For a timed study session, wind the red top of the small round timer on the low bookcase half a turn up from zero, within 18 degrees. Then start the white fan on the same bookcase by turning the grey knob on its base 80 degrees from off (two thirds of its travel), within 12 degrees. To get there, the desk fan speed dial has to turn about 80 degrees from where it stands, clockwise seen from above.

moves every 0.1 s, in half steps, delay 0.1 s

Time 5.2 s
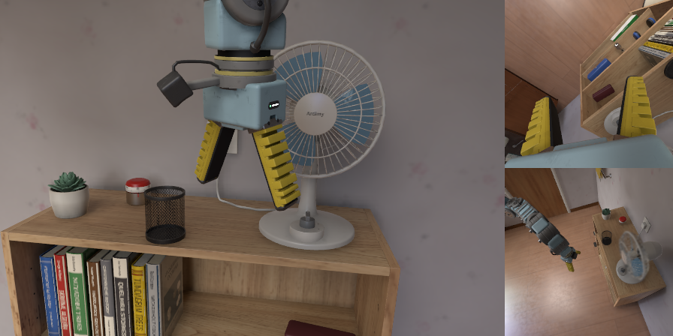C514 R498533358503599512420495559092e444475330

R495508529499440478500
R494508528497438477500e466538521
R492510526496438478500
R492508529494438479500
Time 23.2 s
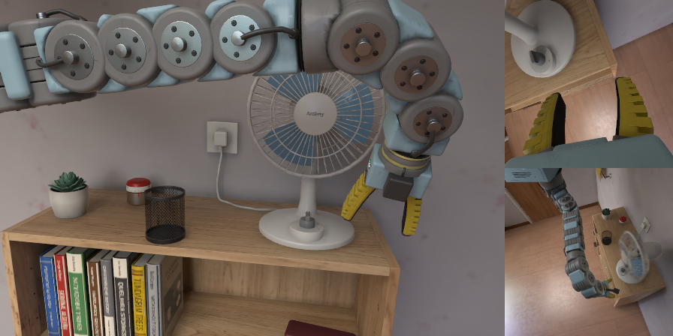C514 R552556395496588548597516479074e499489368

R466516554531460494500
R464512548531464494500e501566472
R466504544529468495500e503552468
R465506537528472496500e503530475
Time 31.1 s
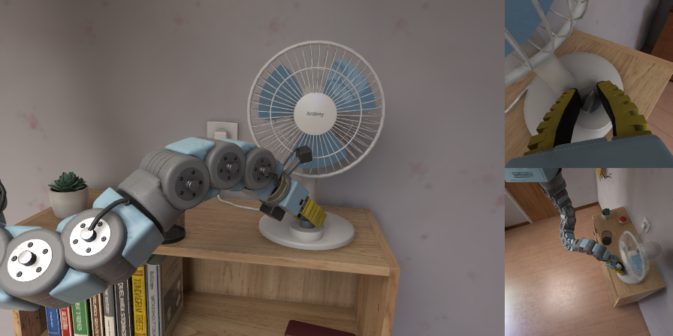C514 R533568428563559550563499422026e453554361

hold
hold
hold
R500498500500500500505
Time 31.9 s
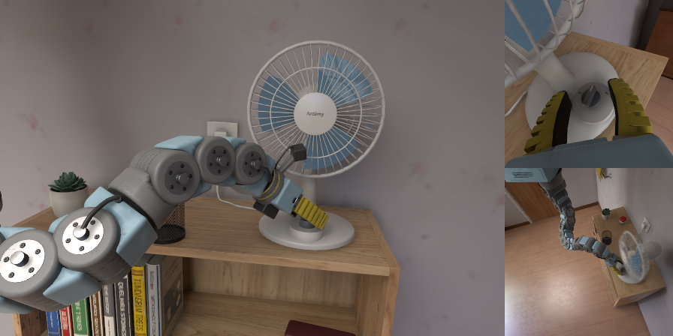C514 R530566426565559548559500419062e451554359

R460480435512502496500
R462484431514504495506
R468490436513504497500e451510439
R478492449510502497500e459506451
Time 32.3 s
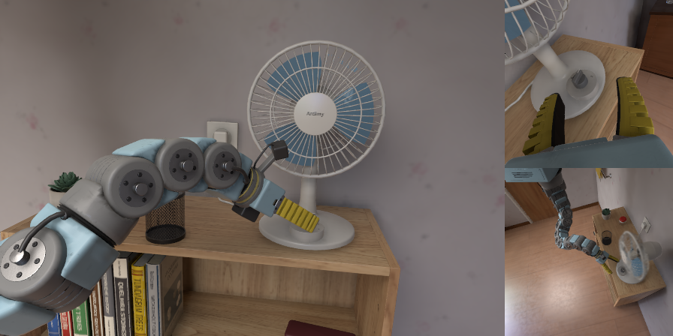C514 R522562412569553549556505417078e441556345

R490498470508500497500
R497502490504500499500
R500500500
hold
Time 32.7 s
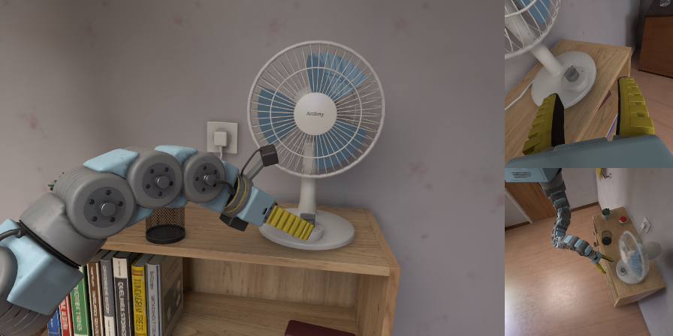C514 R519561405570549552555508417078e436557339

hold
hold
hold
hold
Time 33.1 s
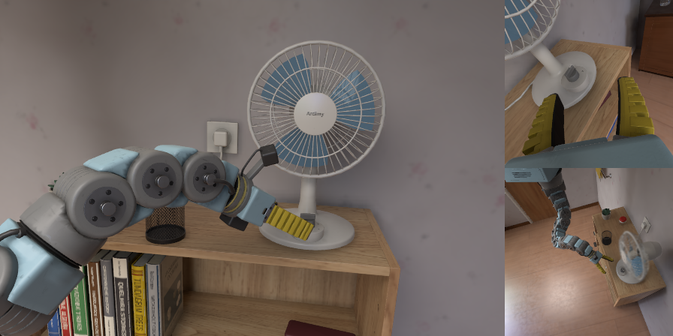C514 R518561405570549552555509417078e436557339

hold
hold
hold
hold
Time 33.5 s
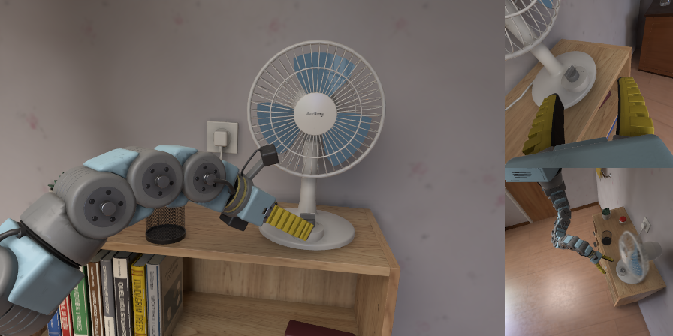C514 R518561405570549552555508417078e436557339

hold
hold
hold
hold
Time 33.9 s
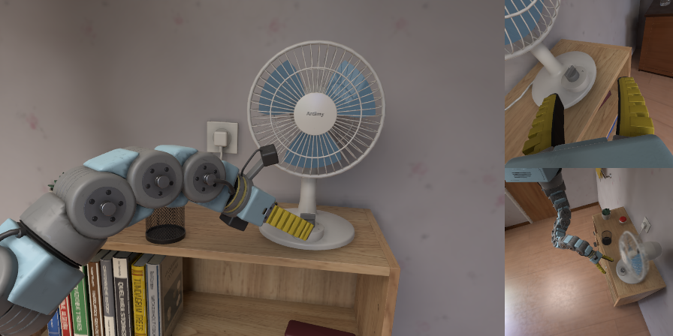C514 R518561405570549552555508417078e436557339

hold
hold
hold
hold
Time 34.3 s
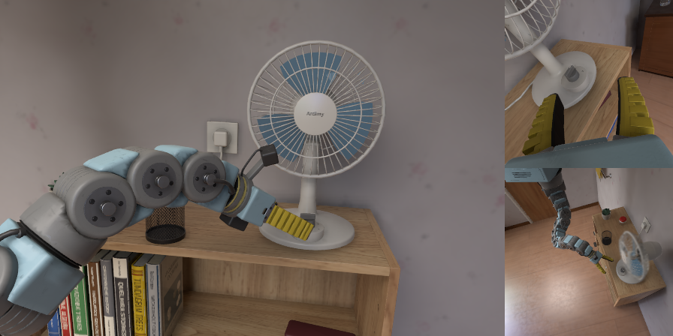C514 R518561405570549552555508417078e436557339

hold
hold
hold
hold
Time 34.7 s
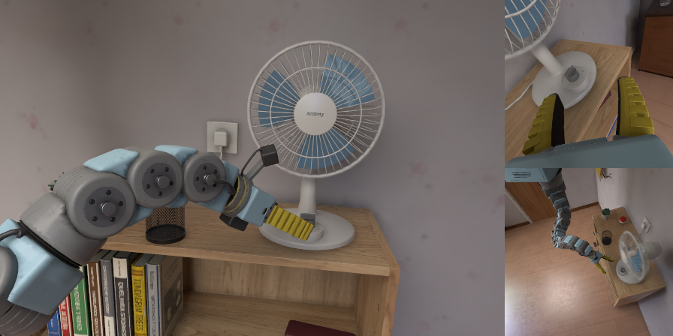C514 R518561405570549552555508417078e436557339

hold
hold
hold
hold
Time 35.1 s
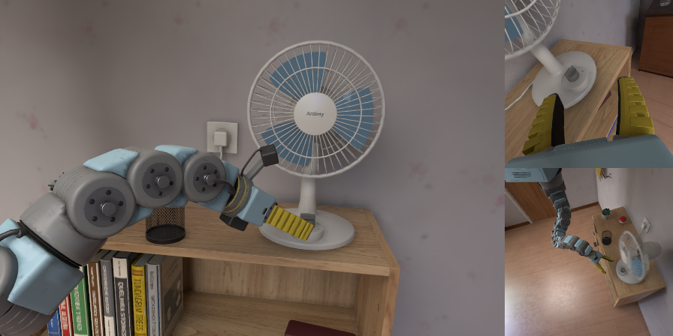C514 R518561405570549552555508417078e436557339

hold
hold
hold
hold
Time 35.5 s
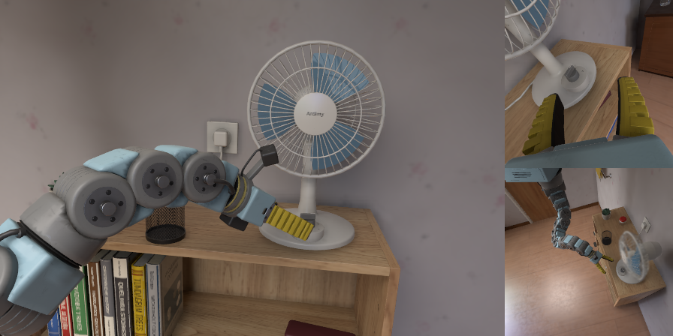C514 R518561405570549552555508417078e436557339

hold
hold
hold
hold
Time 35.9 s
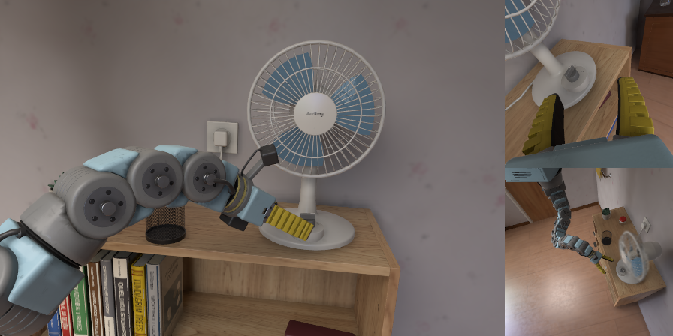C514 R518561405570549552555508417078e436557339

hold
hold
hold
hold
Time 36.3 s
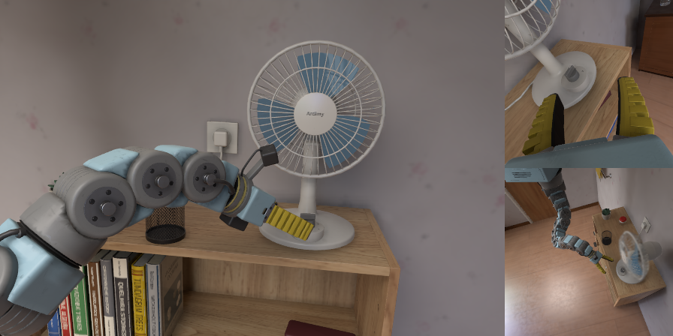C514 R518561405570549552555508417078e436557339

hold
hold
hold
hold
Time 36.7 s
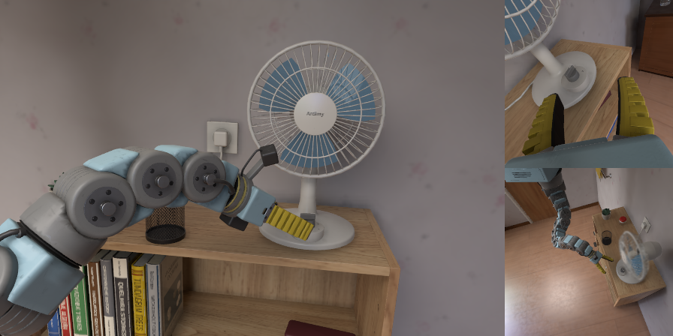C514 R518561405570549552555508417078e436557339

hold
hold
hold
hold
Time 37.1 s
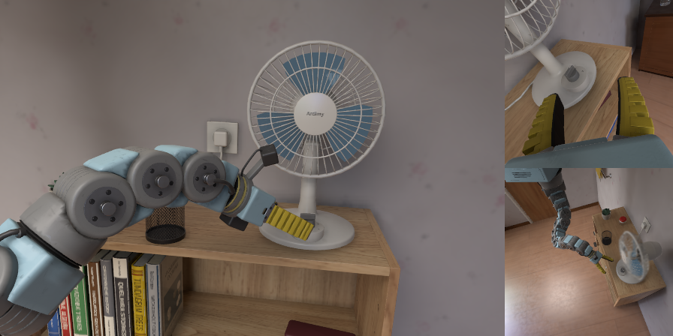C514 R518561405570549552555508417078e436557339

hold
hold
hold
hold
